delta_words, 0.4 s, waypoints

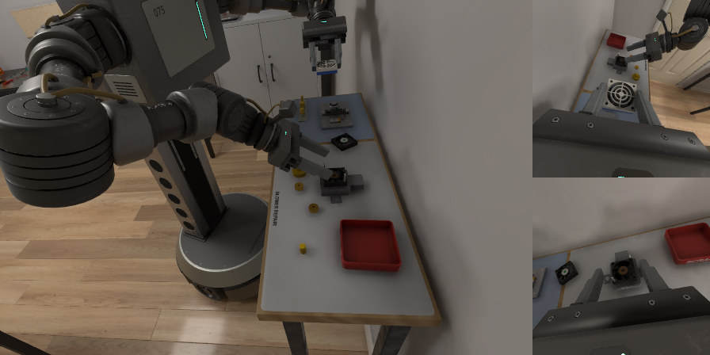R 65 386 464, 81 58 -7, -9 0 -100, 64. L 111 274 713, -8 53 -85, -100 0 9, 50. Base. Camera 461, -10 66 74, 99 15 0

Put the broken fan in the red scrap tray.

R right 20 down 24 near 2 L left 1 down 1 away 1 tipaway 0 close 3 B500500500
